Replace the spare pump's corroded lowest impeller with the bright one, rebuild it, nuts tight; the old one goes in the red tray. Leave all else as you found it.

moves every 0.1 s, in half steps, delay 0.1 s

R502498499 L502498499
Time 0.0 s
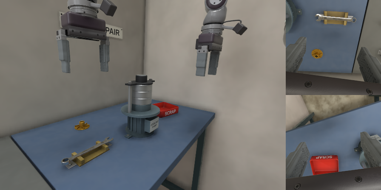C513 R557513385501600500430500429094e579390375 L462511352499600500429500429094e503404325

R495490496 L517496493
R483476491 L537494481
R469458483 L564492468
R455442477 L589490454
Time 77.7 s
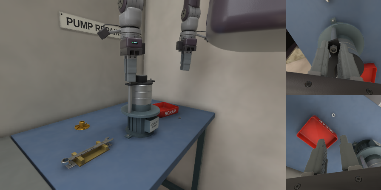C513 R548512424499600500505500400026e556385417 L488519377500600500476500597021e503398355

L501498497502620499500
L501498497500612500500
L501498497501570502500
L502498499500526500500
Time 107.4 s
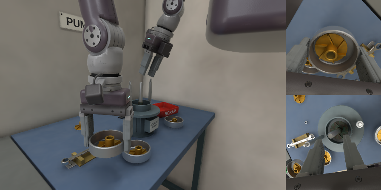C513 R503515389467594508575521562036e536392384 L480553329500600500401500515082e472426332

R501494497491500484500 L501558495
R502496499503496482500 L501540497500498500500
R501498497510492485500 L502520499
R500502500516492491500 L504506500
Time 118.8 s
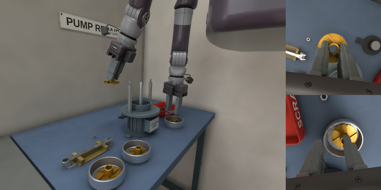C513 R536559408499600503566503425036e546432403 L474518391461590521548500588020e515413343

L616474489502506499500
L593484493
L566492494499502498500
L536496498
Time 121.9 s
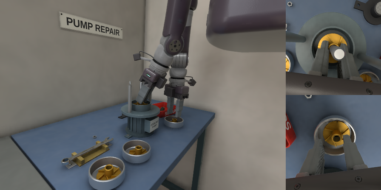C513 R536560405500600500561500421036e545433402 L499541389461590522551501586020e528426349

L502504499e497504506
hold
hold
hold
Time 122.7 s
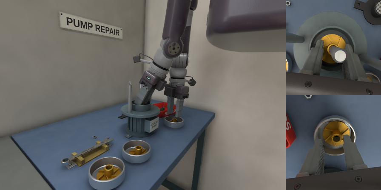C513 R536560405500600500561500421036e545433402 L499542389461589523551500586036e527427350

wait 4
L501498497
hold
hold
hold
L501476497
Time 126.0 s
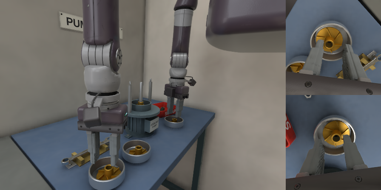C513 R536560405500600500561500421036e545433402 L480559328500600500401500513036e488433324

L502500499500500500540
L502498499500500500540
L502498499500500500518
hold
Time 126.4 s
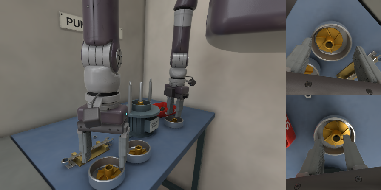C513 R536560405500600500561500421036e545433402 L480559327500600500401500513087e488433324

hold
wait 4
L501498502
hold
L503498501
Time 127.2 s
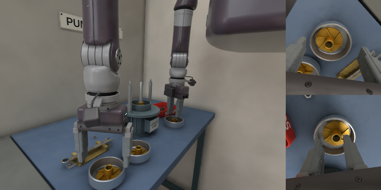C513 R536560405500600500561500421036e545433402 L479559328500600500401500513094e488433324

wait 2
L507504500
L512510500499500503500
L509516499
L504520500
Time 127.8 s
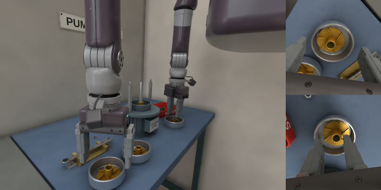C513 R536560405500600500561500421036e545433402 L481561328500600500401500513094e489434325

L502524499
L502526499
L500522500
L500516500
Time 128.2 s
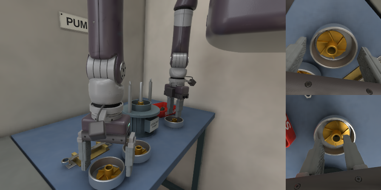C513 R536560405500600500561500421036e545433402 L481566328500600500401500513094e490440325

L502508499500500500500
hold
hold
L501498502500500500475
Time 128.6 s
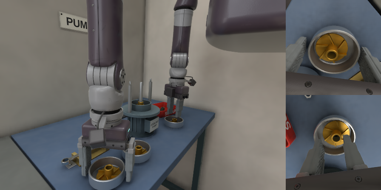C513 R536560405500600500561500421036e545433402 L481569328500600500401500513094e490442325

hold
L502498499
hold
hold
hold
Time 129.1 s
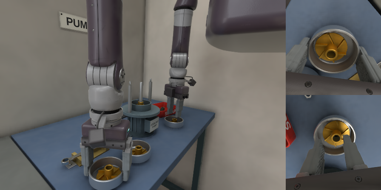C513 R536560405500600500561500421036e545433402 L481569328500600500401500513082e489442325

hold
hold
L504498500
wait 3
L503498501502500499500
hold
L504486500
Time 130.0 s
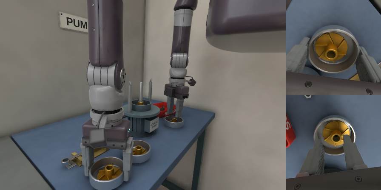C513 R536560405500600500561500421036e545433402 L481569328500600500401500513082e490442325

L504468500
L504442502500502500500
L503418505
L506406515500504500500
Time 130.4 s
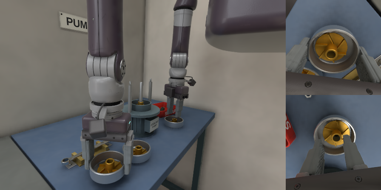C513 R536560405500600500561500421036e545433402 L482562328500600501401500513082e490436325

L509404525499506498500
L512408537499508498500
L513412548500508500500
L517418557500510500500
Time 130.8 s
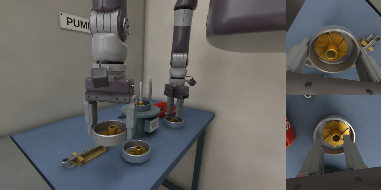C513 R536560405500600500561500421036e545433402 L483542333500600500401500517082e491416329

L522424563502510499500
L525430571501510497500
L523436577501510497500
L525444580500510500500e530450557
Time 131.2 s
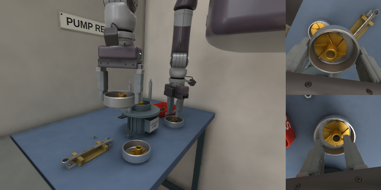C513 R536560405500600500561500421036e545433402 L487526346500600500403500524082e493399341

L530450584500510500500e555464535
L536446599502512499500e568470530
L549446613504512495500e570474529
L542462605503510498500e549492529
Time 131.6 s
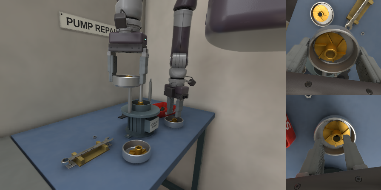C513 R536560405500600500561500421036e545433402 L490516362498600498405499531082e502391350

L530480593502508499500e535508533
L523494581502506499500e523514533
L518508563502504499500e514524533
L512518541e508526530
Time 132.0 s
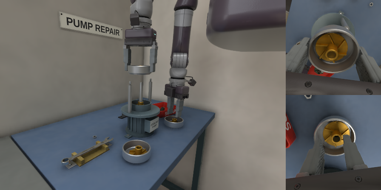C513 R536560405500600500561500421036e545433402 L497511383499600499407500537082e511391357

L507526521500502500500e498526524
L504520507e496520516
Le497510506
hold
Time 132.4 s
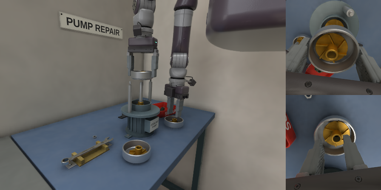C513 R536560405500600500561500421036e545433402 L498516389500600499408500538082e511396363

hold
hold
L502496499
L501496497
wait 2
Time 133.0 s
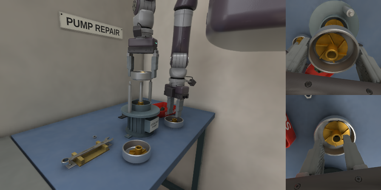C513 R536560405500600500561500421036e545433402 L498517389500600499408500538082e511396363

R502498499500500500540
R502498499500500500540
R501500497500500500540
hold
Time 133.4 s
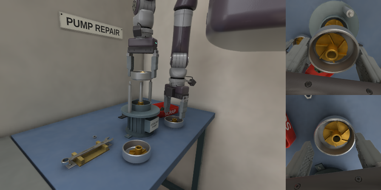C513 R536560405500600500561500421076e545433402 L498517389500600499408500538082e511396363

R502498499
hold
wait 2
R502504496 L496498498501500502500
R505510493 L492500498
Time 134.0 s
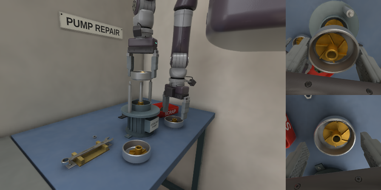C513 R537560405500600500561500421094e545433402 L498517389500600499408500538082e511396363

R505516493
R502522496 L499498498
R502526499 L502504499
R502526499 L502512499
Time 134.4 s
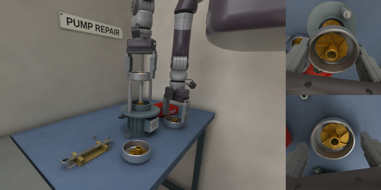C513 R537564405500600500561500421094e545437401 L497517389499600500408499538082e510397363

R499522498 L502514499
R499516498 L502514499
L503514498
R502500499 L505514497
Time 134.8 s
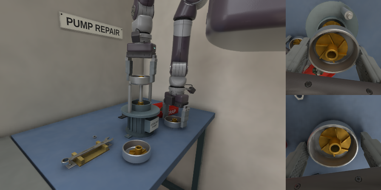C513 R537569405500600500561500421094e545442401 L497521389499600500408499538082e510400365

L505518497
L504526500
L503538498
L502548499
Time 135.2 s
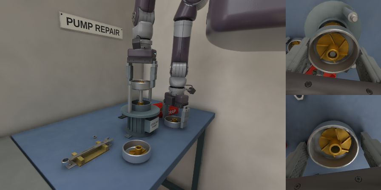C513 R537569405500600500561500421094e545442401 L498526389499600500408499538082e509404367

L501546497501500502500
L501538497
L502522499
L502510499
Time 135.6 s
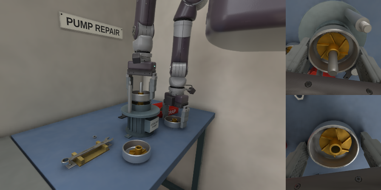C513 R537569405500600500561500421094e545442401 L498537389499600500408499538082e507413371

L501504497
L501502497
L502500499
L502502499
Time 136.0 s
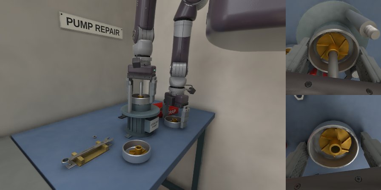C513 R537569405500600500561500421094e545442401 L498539389499600500408499538082e507415372

hold
L501500497
hold
hold
L502496499
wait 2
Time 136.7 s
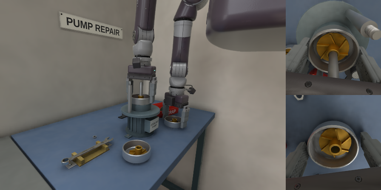C513 R537569405500600500561500421094e545442401 L498540390499600500408499538082e507416372

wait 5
R501498497500500500475 L501498497500500500512
hold
hold
hold
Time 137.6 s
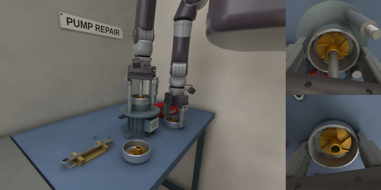C513 R537569405500600500561500421082e545442401 L498539389499600500408499538094e507415372

R502500499
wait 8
R502500496
hold
hold
hold
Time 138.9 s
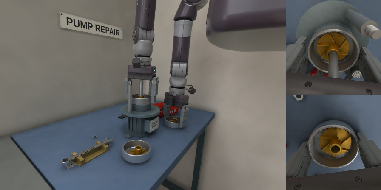C513 R537569405500600500561500421082e545442401 L498540389499600500408499538094e507415372

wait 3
R502496499 L502496499
R501482497 L502482499
R501462497 L501462497
R501438497 L499436491500498500500
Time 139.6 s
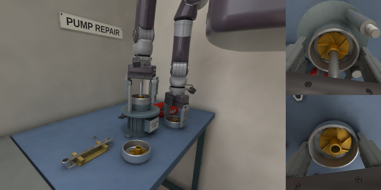C513 R537568404500600500561500421082e545441401 L498538390499600500408499538094e507414372

R501420497 L502418483500496500500
R501404497 L502420467500494500500
R501398497 L499434450499492498500
R495400496 L496458433499492498500
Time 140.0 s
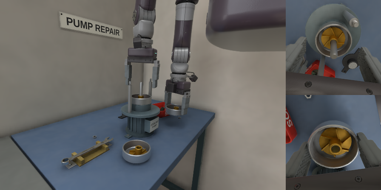C513 R537552404500600500561500421082e546425401 L498523386498600500407498536094e509400364

R490402494 L495482420500490500500
R483404491e489410493 L496510408500488500500e493488479
R477408488e485414490 L495532404498488501500e468516472
R470422485e489432485 L496548417499488498500e471540470
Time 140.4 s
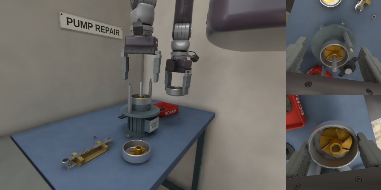C513 R535531403500600500561500421082e544404400 L497519370499600501404498529094e506394356

R465436483e509452476 L497558435499488498500e485528481
R457444481 L499568445500488500500
R441440474e527472463 L499586450501488502500
R425456465 L502606455500488500500
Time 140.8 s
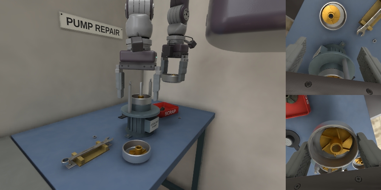C513 R529518401499600501561502421082e540391397 L497531356501600501402500520094e502404349

R414468443 L505610469498490501500
R409482451495500503500 L503594485
R418510469 L500574493500498500500
R427516473 L500548500
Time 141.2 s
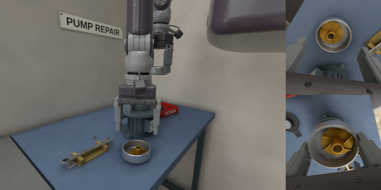C513 R512513394501600501561500421082e541392389 L497554349501600500401500513094e502427343

R447516480 L503522501
R470510487
R487502494
hold
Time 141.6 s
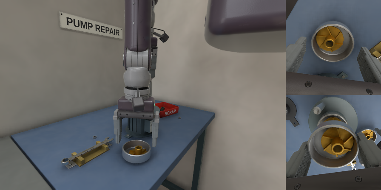C513 R500517389500600501561500421082e534398386 L497560349501600500401501513094e502434343

hold
hold
hold
hold
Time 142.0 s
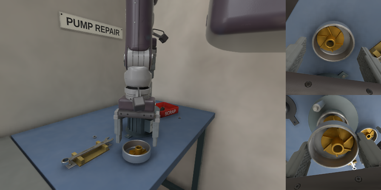C513 R499517389500600501561501421082e534399386 L497560349501600500401501513094e502434343

R504494500 L500498500
R505494501
L503500501
L503500501
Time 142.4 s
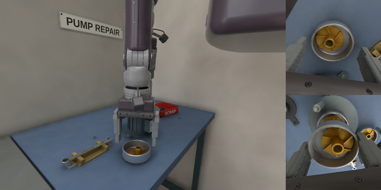C513 R499517389500600501561501421082e534399386 L496560349501600500401501513094e502434343

hold
R502496499
R497498502 L503502498499500503500
R492500507 L503506498
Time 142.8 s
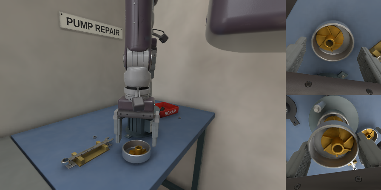C513 R499517389500600501561501421082e534399386 L496560349501600500401501513094e502434343

R495498507 L503518498
R499498503 L503530498
R500502500 L503532498
R502510499 L503528501
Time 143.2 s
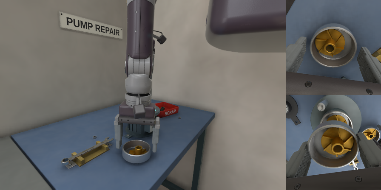C513 R498518390500600501561501421082e533400387 L497565349500600500401500513094e503438343

R504514500 L503516501
R504514500
R505514497 L502498499
R506514494
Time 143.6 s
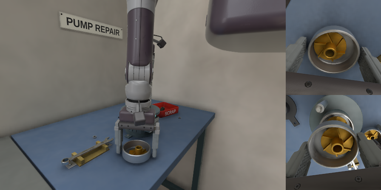C513 R498522390500600501561501421082e531403387 L497569349500600500401500513094e504442343

R508518493
R509524495498500501500
R507530496
R503534498
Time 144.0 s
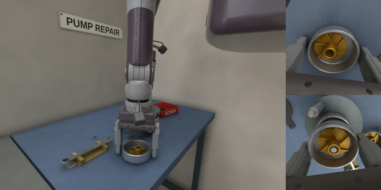C513 R499528389500600500561500421082e529406387 L497569349500600500401500513094e504442342

R502526499
R502512499
R502502499
R503500501
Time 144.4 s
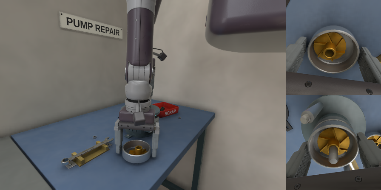C513 R499534389500600500561500421082e527411387 L497569349500600500401500513094e504442342

R503502501
R502504499
hold
hold
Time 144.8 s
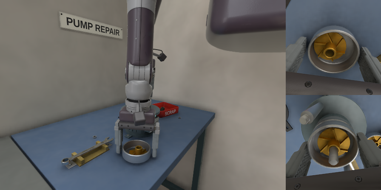C513 R499534389500600500561500421082e526412387 L497568349500600500401500513094e503442342

R502496499500500500500
hold
hold
hold
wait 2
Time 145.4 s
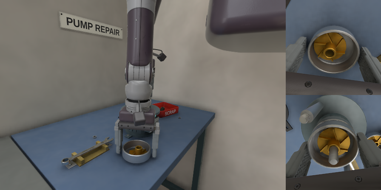C513 R499534389500600500561500421082e526412387 L497568349500600500401500513094e503442342

hold
hold
hold
R502498499500500500512 L502500499500500500475
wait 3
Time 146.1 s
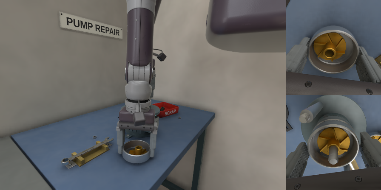C513 R499534389500600500561500421094e526412387 L497569349500600500401500513082e503442343

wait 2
R504480500501500502500 L503480501
R505460501501502502500 L503458501
R502444508498508501500 L501432502
R500440521498516501500 L503410501
